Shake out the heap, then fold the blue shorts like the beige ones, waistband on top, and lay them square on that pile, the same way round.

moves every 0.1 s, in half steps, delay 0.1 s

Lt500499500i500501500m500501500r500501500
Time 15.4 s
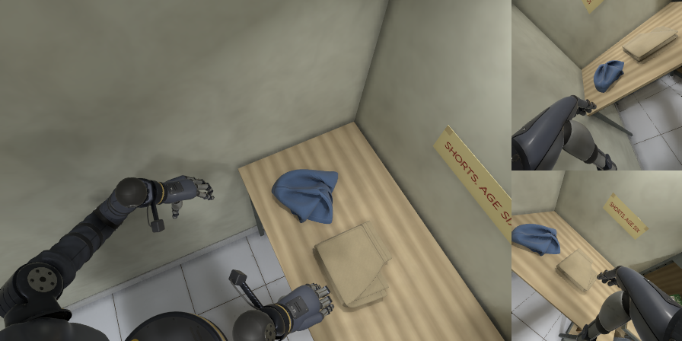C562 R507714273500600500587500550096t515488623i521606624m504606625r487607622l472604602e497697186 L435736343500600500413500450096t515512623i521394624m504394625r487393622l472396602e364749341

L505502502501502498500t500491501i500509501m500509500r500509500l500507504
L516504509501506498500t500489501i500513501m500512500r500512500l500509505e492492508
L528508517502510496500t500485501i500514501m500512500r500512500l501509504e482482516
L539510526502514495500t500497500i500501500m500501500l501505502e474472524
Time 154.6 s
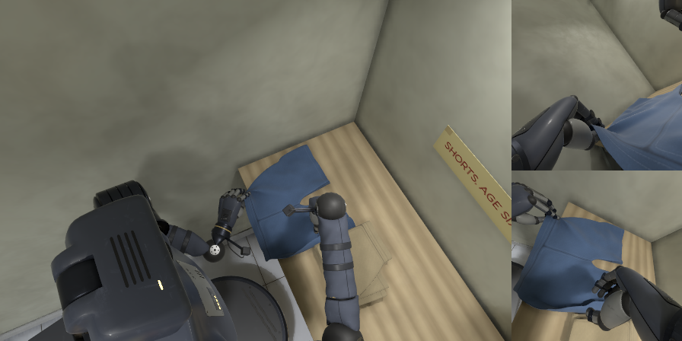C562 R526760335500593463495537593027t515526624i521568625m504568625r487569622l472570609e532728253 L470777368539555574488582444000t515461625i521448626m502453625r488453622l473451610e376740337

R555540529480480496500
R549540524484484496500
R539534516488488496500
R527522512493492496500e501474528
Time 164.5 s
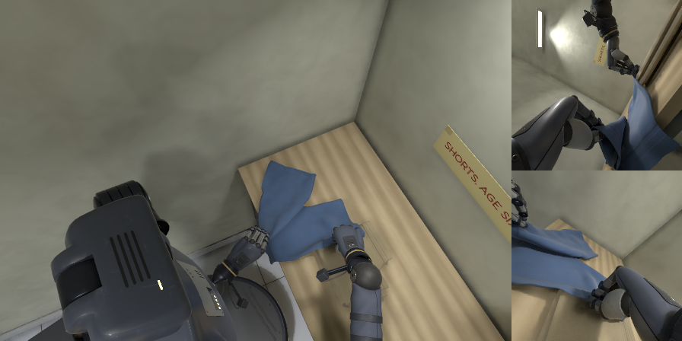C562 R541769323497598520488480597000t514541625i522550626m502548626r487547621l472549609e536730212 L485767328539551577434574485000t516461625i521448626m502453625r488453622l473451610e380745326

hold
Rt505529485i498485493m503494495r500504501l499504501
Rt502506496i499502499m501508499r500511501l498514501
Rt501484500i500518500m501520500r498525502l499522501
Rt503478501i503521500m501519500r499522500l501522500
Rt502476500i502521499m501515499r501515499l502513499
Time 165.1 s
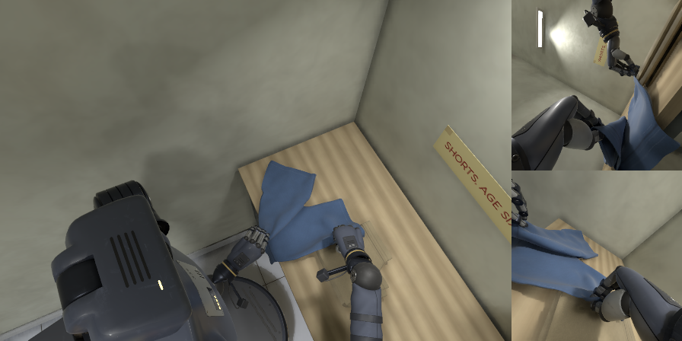C562 R541769323497598520488480597000t513540623i520555625m503556625r487558622l470561611e536730212 L485767328539551577434574485000t516461625i521448626m502453625r488453622l473451610e380745326

Rt501480500i501510500m501510500r502506499l502507499
Rt501485499i500503500m500505500
Rt500489500
hold
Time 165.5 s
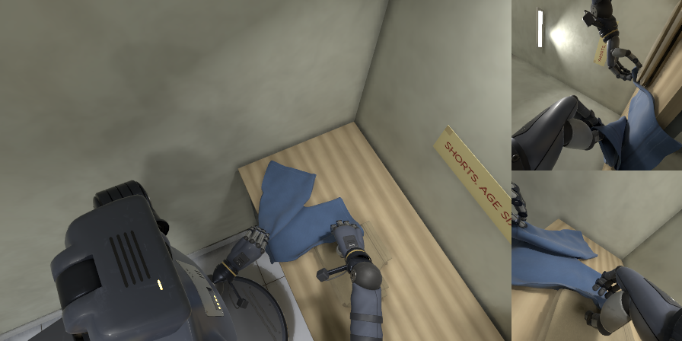C562 R541769323497598520488480597039t516519623i521574625m504573625r488573622l473575610e536730212 L485767328539551577434574485000t516461625i521448626m502453625r488453622l473451610e380745326

Ri500499500
R500502496t500496501
R501498494t499497501
R504494493500502500500t499498501
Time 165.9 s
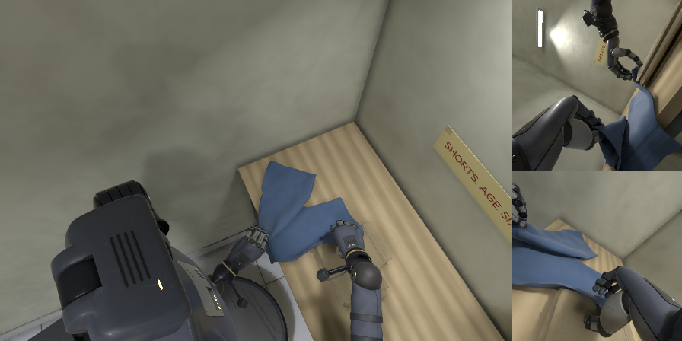C562 R541769323497598520488480597043t516515623i521573625m504573625r488573622l473576610e536730212 L485767328539551577434574485000t516461625i521448626m502453625r488453622l473451610e380745326

R506488492500504500500t499500501
R507484490498506499500t500504501
R507480490496510500500t500506500
R506480494496510500500t500506500
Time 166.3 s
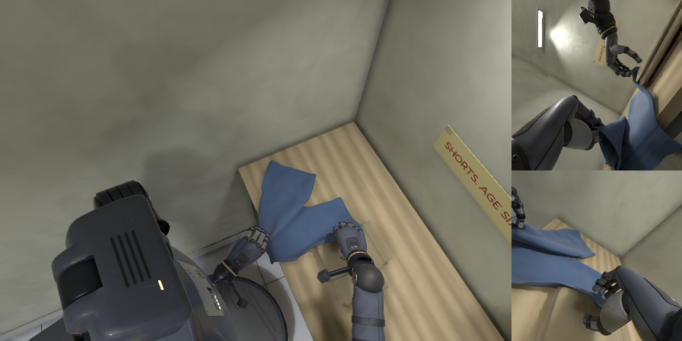C562 R543766321498598519491481598042t515516625i521573625m504573625r488573622l473576610e537729210 L485767328539551577434574485000t516461625i521448626m502453625r488453622l473451610e380745326

R505480496497510501500
R505480496496510500500
R504478497496510498500
R503480499498508499500
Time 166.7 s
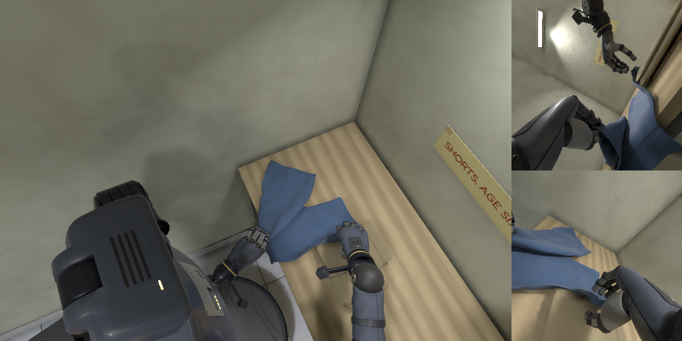C562 R544762320500599516499484599038t515520624i521573625m504573625r488573622l473576610e537729210 L485767328539551577434574485000t516461625i521448626m502453625r488453622l473451610e380745326

R503484499497508501500
R503486499497506501500
R500490500497504501500
R499494502
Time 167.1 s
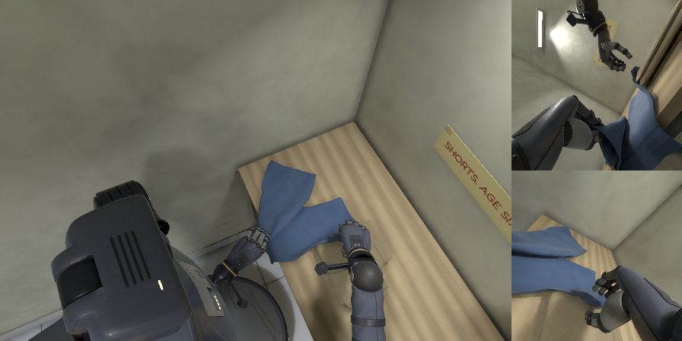C562 R545758320500599515504485599037t515520624i521573625m504573625r488573622l473576610e538728211 L485767328539551577434574485000t516461625i521448626m502453625r488453622l473451610e380745326

hold
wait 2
L501500498 B500500501
R499500502 B500500503
R498500504 L503500499 B500500506
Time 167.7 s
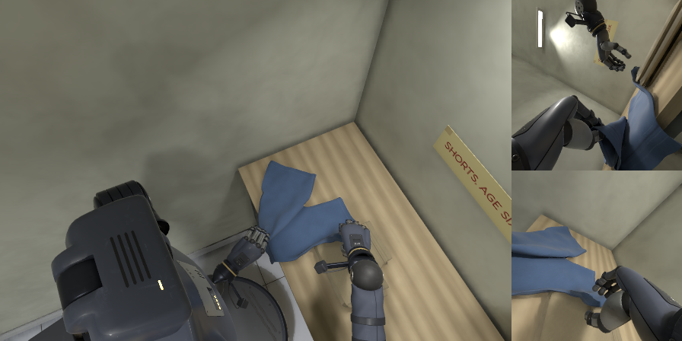C562 R545758320500599514505486599037t515520624i521573625m504573625r488573622l473576610e538728211 L485767328539551577434574485000t516461625i521448626m502453625r488453622l473451610e380745325

R496500507 L504500497500502500500 B500500509
R495500509500498500500 L505500496 B500500511
R492500510 L506500494500504500500 B500500513
R493500508500498500500 L508500493500504500500 B500500515
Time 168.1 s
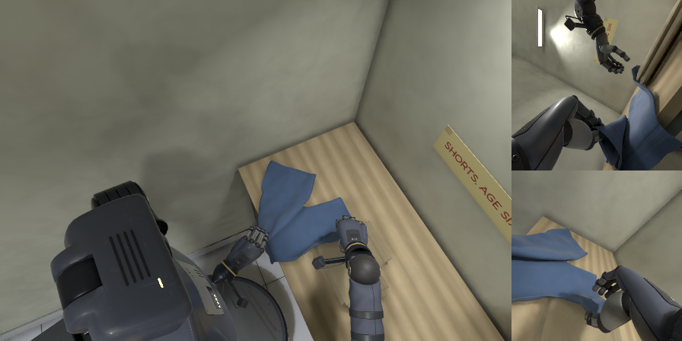C562 R542758324500599514502486599037t515520624i521573625m504573625r488573622l473576610e539728215 L484767329538551578434574484000t516461625i521448626m502453625r488453622l473451610e379745324

R496500507500498500500 L511500493500506500500 B500500517
R496500507500498500500 L512500491499506502500 B500500519
R496500507500498500500 L513500489499506502500 B500500521
R496500507500498500500 L515500488500506500500 B500500522
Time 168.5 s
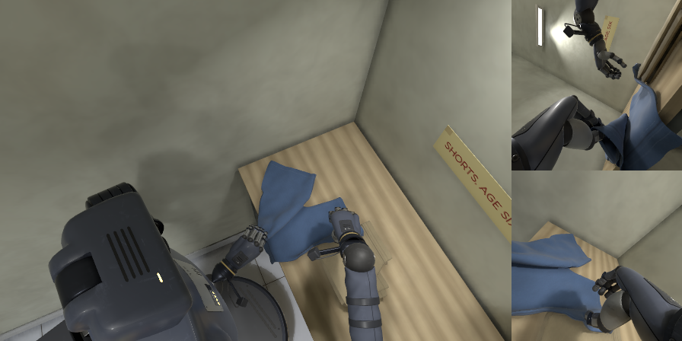C562 R538758331499599514495486599037t515520624i521573625m504573625r488573622l473576610e541729222 L483767330537551578434573483000t516461625i521448626m502453625r488453622l473451610e377746322

R497500505 L517500485500508500500 B500500522
L520500485498510499500 B500500523
R499500502 L520500485498510499500 B500500524
R498498503500498500500 L518500486500508500500 B500500524
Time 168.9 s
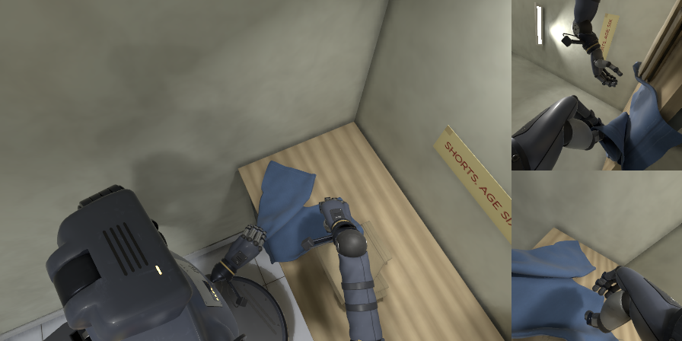C562 R532758338498599514488486598037t515520624i521573625m504573625r488573622l473576610e543729230 L483767330536551578434573482000t516461625i521448626m502453625r488453622l473451610e374747318

L519500485500508500500e514506508 B500500523
R500500500 L520500485500510500500 B500500523
L520498485500510500500 B500500523
R501500498 L520500486500510500500 B500500522
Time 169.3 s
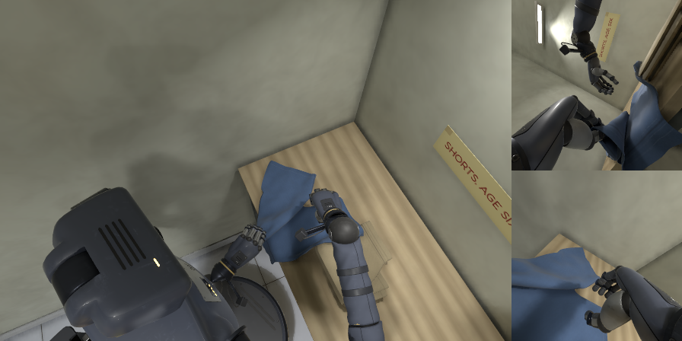C562 R526758346497599514480486597037t515520624i521573625m504573625r488573622l473576610e545729239 L482767330535551578435573482000t516461625i521448626m502453625r488453622l473451610e373748315

R501500496 L520500486500508500500 B500500520
R504500496500502500500 L519500485500508500500 B500500518
R505500494 L519500485500508500500 B500500516
R506500494500502500500 L517500488500508500500 B500500514
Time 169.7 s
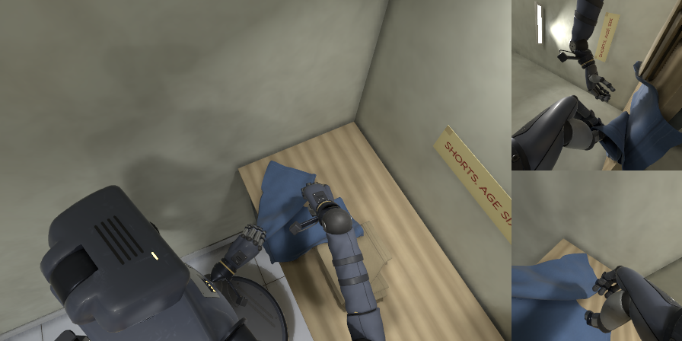C562 R521758351496599513475486596037t515520624i521573625m504573625r488573622l473576610e546729245 L483767330536551578434573482000t516461625i521448626m502453625r488453622l473451610e372749312

R506500494 L514500489500508500500 B500500512
R504500496500502500500 L511500489500506500500 B500500510
R506500494 L511498492500504500500 B500500508
R507500493500502500500 L509498494500504500500 B500500505
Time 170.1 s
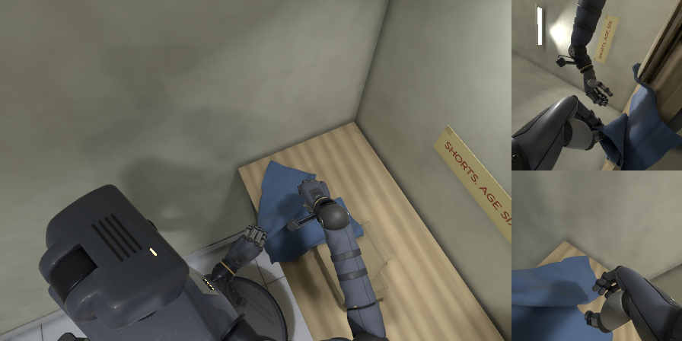C562 R519758353496599513472486595037t515520624i521573625m504573625r488573622l473576610e547729248 L483767329537551578434573483000t516461625i521448626m502453625r488453622l473451610e372749310

R507500493500504500500 L507500496500504500500
R507500493 L506500494
R506500492 L504500496500502500500
R503498494 L503500497
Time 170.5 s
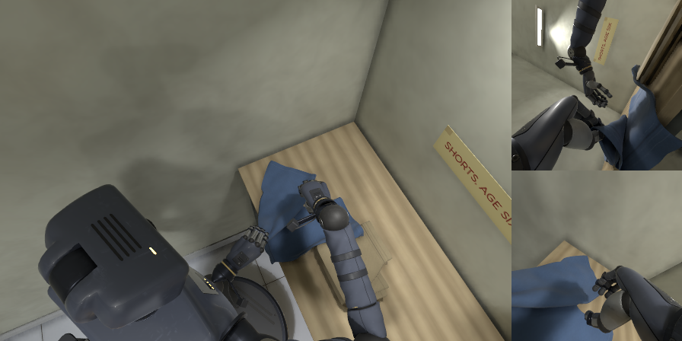C562 R520758352496599513473486595037t515520624i521573625m504573625r488573622l473576610e548728247 L485767329538551577434573484000t516461625i521448626m502453625r488453622l473451610e372749309

R501498499
hold
hold
hold
R494500508500504500500
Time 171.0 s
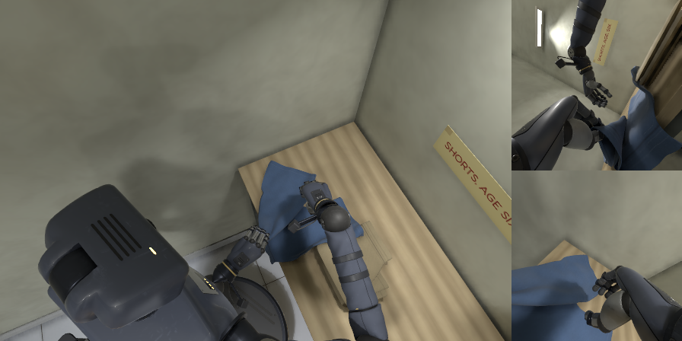C562 R520758351496599513473486595037t515520624i521573625m504573625r488573622l473576610e548728246 L485767328538551577434573484000t516461625i521448626m502453625r488453622l473451610e372749310

R490500518499508499500
R482500531497512500500
R478502541497518500500
R473504550494522500500
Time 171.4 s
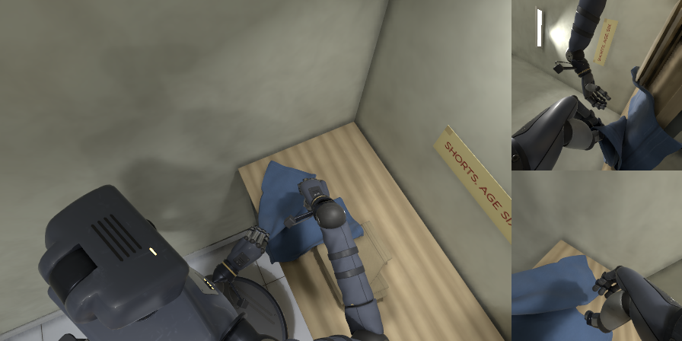C562 R519758355497599513479487597037t515520624i521573625m504573625r488573622l473576610e546730251 L485767328538551577434573484000t516461625i521448626m502453625r488453622l473451610e372749310

R470506556494524500500
R468506559496524498500
R468508559496524498500
R468510556496524498500
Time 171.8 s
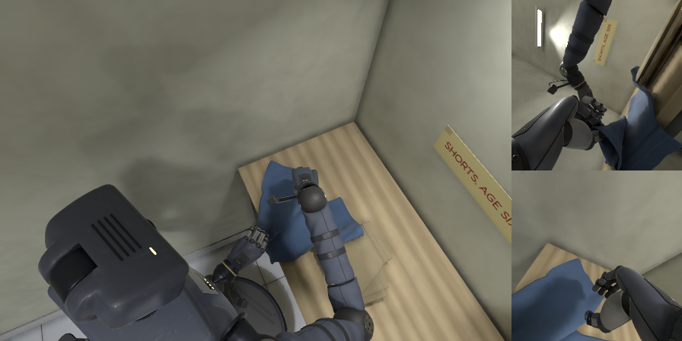C562 R513759366498600509495491599037t515520624i521573625m504573625r488573622l473576610e538733264 L485767328538551577434573484000t516461625i521448626m502453625r488453622l473451610e372749310

R468510556496526498500
R469510557496526498500
R469514557496524498500
R469520554494524500500
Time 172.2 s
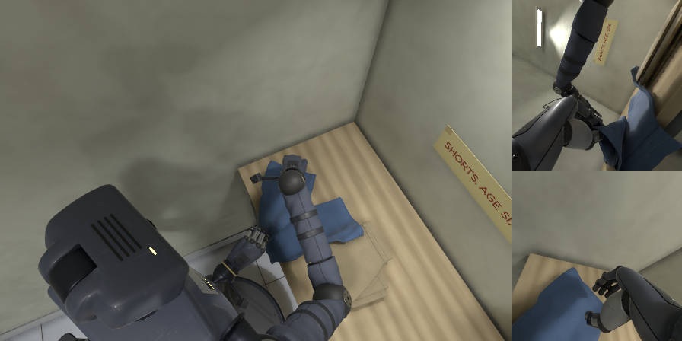C562 R506761379500600505514495599037t515520624i521573625m504573625r488573622l473576610e527734278 L485767328538551577434573484000t516461625i521448626m502453625r488453622l473451610e372749310

R469524554496522501500e458480557
R472526549497520500500e473472553
R476526542497518500500e479470548
R482522531497514500500e482476536
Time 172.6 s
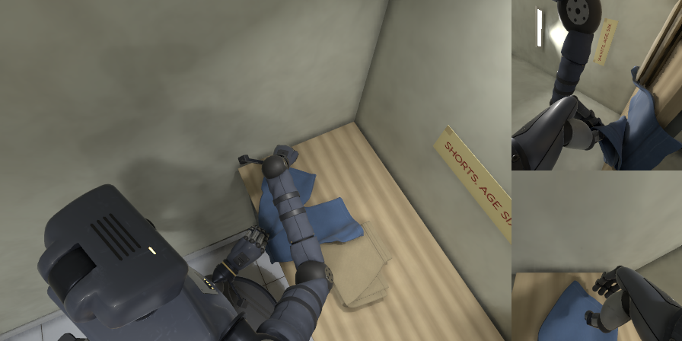C562 R499767390500600501530499595037t515520624i521573625m504573625r488573622l473576610e518730290 L485767328538551577434573484000t516461625i521448626m502453625r488453622l473451610e372749310

R488514522499510501500e488482525
hold
R499502501
hold
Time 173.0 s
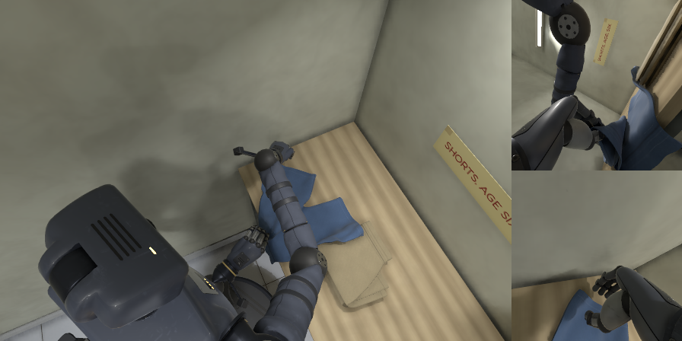C562 R497770395500600500537500593037t515520624i521573625m504573625r488573622l473576610e515726296 L485767328538551577434573484000t516461625i521448626m502453625r488453622l473451610e372750310

hold
R500500500
R500504503
R498508504
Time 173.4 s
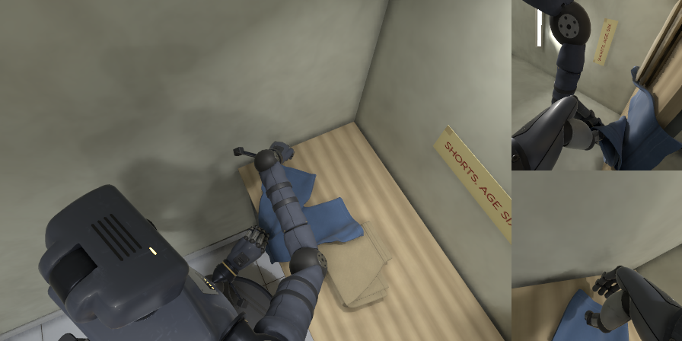C562 R497770395500600500537500593037t515520624i521573625m504573625r488573622l473576610e515726296 L485767328538551577434573484000t516461625i521448626m502453625r488453622l473451610e372750310

R498510504e500494506
R498510504e501492507
R500510506e500494506
R498510504e498498504
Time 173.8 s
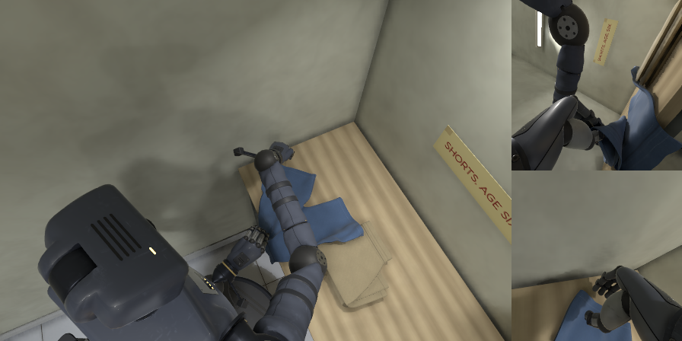C562 R497772396500600500537500593037t515520624i521573625m504573625r488573622l473576610e515725297 L485767328538551577434573484000t516461625i521448626m502453625r488453622l473451610e372749310

R499510501e500498503
R499510501e501498501
R500512500e500498503
R500512500e500498503
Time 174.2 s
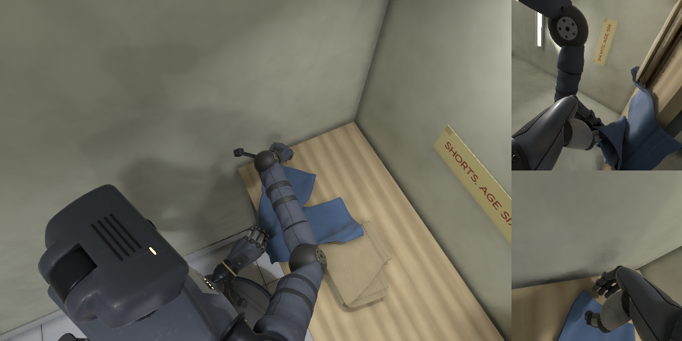C562 R496775397500600500537500593037t515520624i521573625m504573625r488573622l473576610e515725297 L485767328538551577434573484000t516461625i521448626m502453625r488453622l473451610e372750310

R500510500e500498503
R500510500e500498503
R500510500e500498503
R500512500e500498503
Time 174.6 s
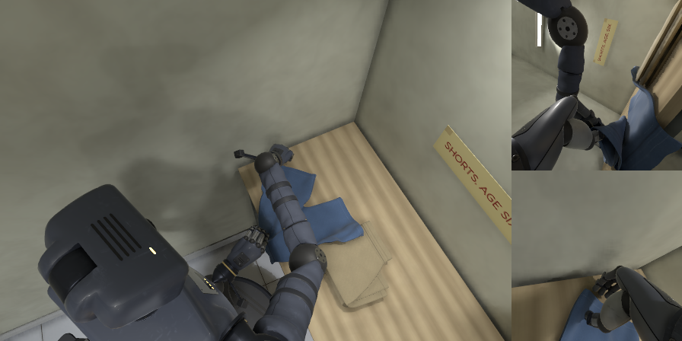C562 R496777397500600500537500593037t515520624i521573625m504573625r488573622l473576610e515724298 L485767328538551577434573484000t516461625i521448626m502453625r488453622l473451610e372749310

R500512500e503496503
R500510500e504494504
R500508500e506494503
R500506500e506494503
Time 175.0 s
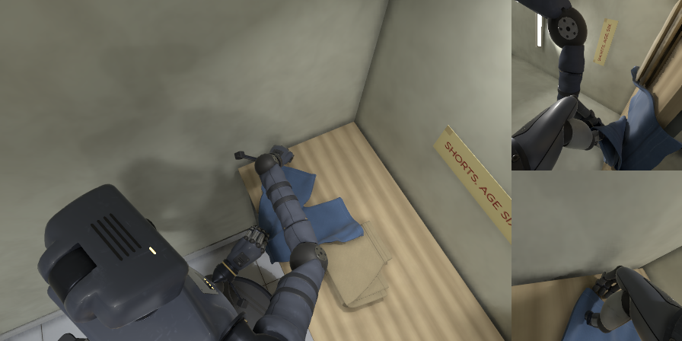C562 R496780397500600500537500593037t515520624i521573625m504573625r488573622l473576610e515723298 L485767328538551577434573484000t516461625i521448626m502453625r488453622l473451610e372749310

R501506499e507492504
R501506499e507492504
R500506500e506492506
R500504500e506492506
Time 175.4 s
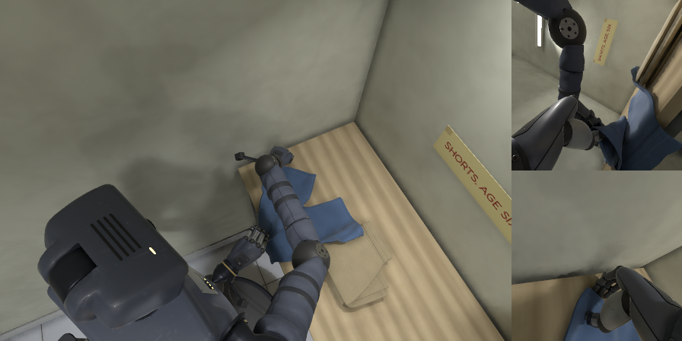C562 R496781397500600500537500593037t515520624i521573625m504573625r488573622l473576610e517722299 L485767328538551577434573484000t516461625i521448626m502453625r488453622l473451610e372749310

R500506500e504492504
R500500500e499502499
hold
hold
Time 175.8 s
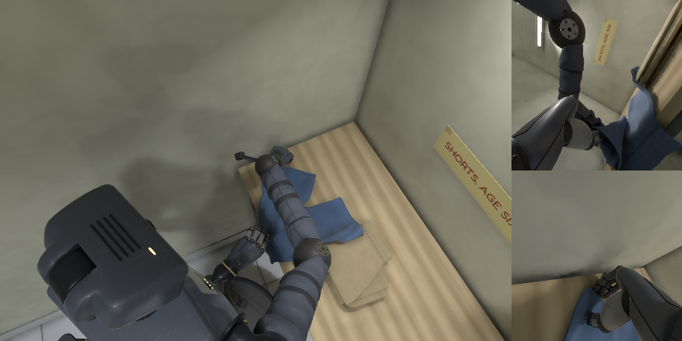C562 R496781397500600500537500593037t515521624i521573625m504573625r488573622l473576610e517720300 L485767328538551577434573484000t516461625i521448626m502453625r488453622l473451610e372749310

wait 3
Rt500505500i500495500m500495500r500494500l500497500
hold
Rt500505500i500495500m500495500
Rt500505500i500495500m500495500r500494500l500496500
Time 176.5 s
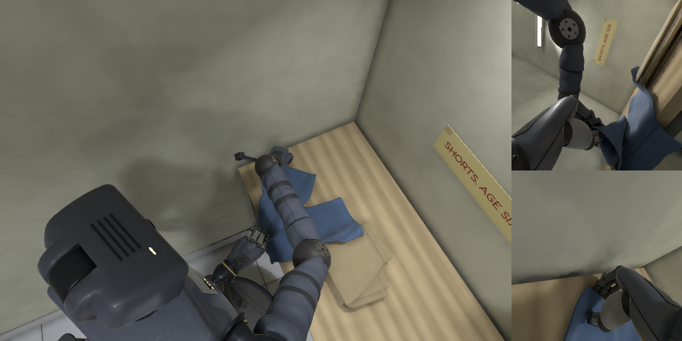C562 R496781397500600500537500593031t515523625i521569626m504569625r488569622l473573610e517721299 L485767328538551577434573484000t516461625i521448626m502453625r488453622l473451610e372749310

Rt500505500i500495500m500495500r500494500
R503502500t500505500i500494500m500495500r500494500l500496500
Rt500506500i500494500m500495500r500494500l500495500
R500504500t500506500i500494500m500495500r500494500l500495500
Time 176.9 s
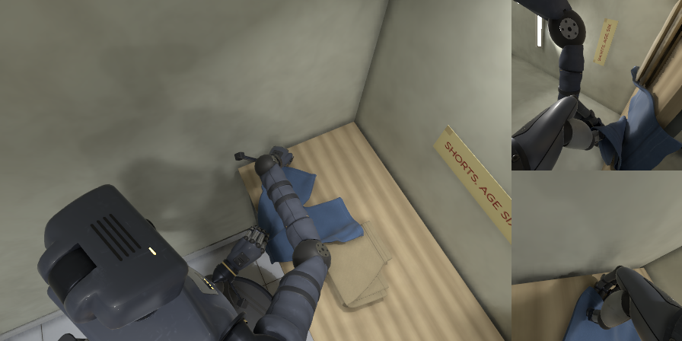C562 R496781397500600500537500593022t515527625i521563626m504564625r488563622l473570610e517721299 L485767328538551577434573484000t516461625i521448626m502453625r488453622l473451610e372749310

R500504500t500506500i500494500m500495500r500494500l500494500
Rt500507499i500494500m500495500r500494500l500494500
Rt501508499i500494500m500495500r500494499l500494500
Rt501508499i500493500m500495500r500494499l500494499
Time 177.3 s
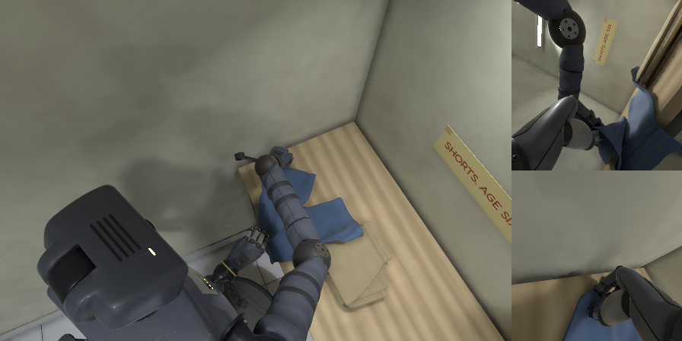C562 R496781397500600500537500593010t514531625i521556626m504558626r488555622l473562610e517721299 L485767328538551577434573484000t516461625i521448626m502453625r488453622l473451610e372749310

Ri500493499m500494500r500494500l500494499
Rt500507499i500493498m500494499r500495500l500494500
Rt500502499m500494499
Rm500494499l500495500
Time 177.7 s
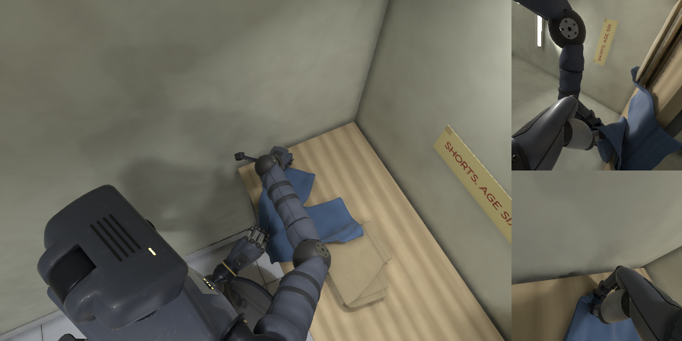C562 R496781397500600500537500593002t515534625i521550626m504553626r487549622l472555609e517721299 L485767328538551577434573484000t516461625i521448626m502453625r488453622l473451610e372749310

Rt501513496i499494498m500498499l500495500
R500506500t503527490i498488495m500495497
Rt505538482i497482491m501493494
Rt505538482m501491495
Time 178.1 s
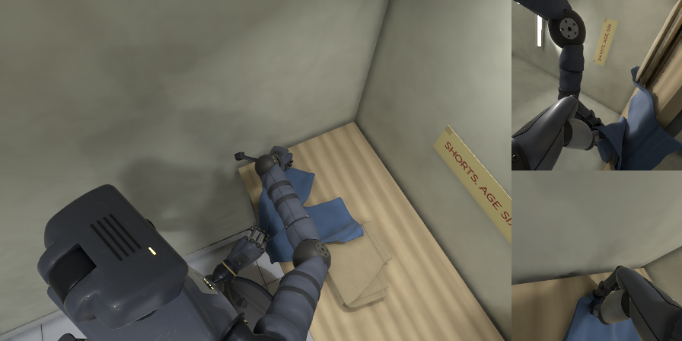C562 R496781397500600500537500593000t514535625i521549625m504550625r488547621l472550610e517721299 L485767328538551577434573484000t516461625i521448626m502453625r488453622l473451610e372749310

Ri498481491
hold
Rt505536482i497480490m501489494
hold
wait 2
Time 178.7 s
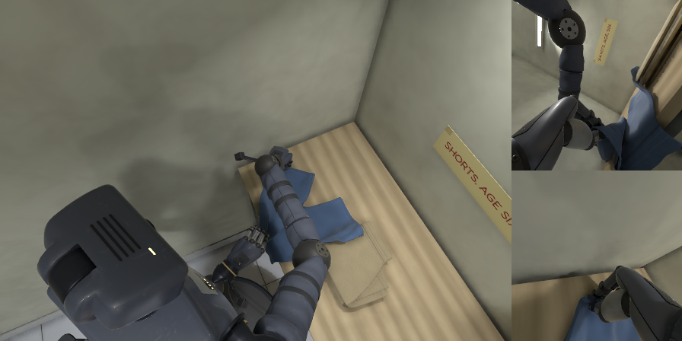C562 R496781397500600500537500593000t514539624i521550626m504551626r488547621l472549609e517721299 L485767328538551577434573484000t516461625i521448626m502453625r488453622l473451610e372749310

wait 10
R504492499501500499500
R506480497503498497500e523490498
R510464496506494497500e540480495
R513452493509492497500e546480490
R520444489509490497500
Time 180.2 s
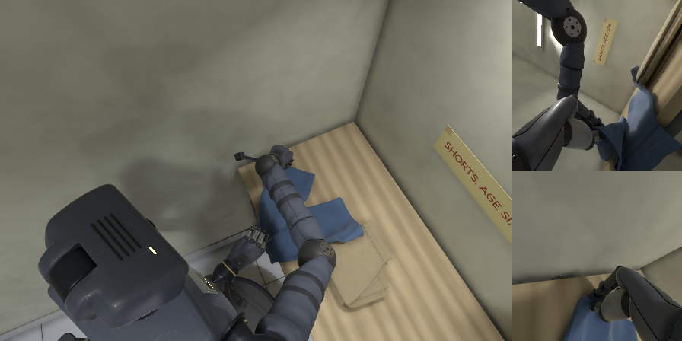C562 R497777396501600502535497594000t514539624i521550626m504551626r488547621l472549609e521719299 L485767328538551577434573484000t516461625i521448626m502453625r488453622l473451610e372749310

R524442485509486497500
R533440482511484497500
R537442478511482497500
R540446475510482499500
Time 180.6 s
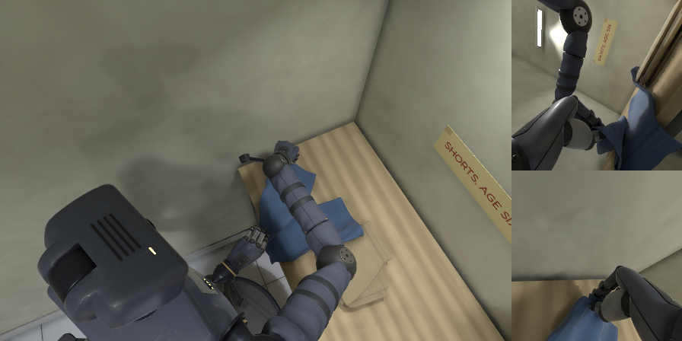C562 R503764394503599510526489596000t514539624i521550626m504551625r488547621l472549609e533716293 L485767328538551577434573484000t516461625i521448626m502453625r488453622l473451610e372749310

R544448474510482499500
R546452470510480499500
R546456467508476500500
R549458464508476500500
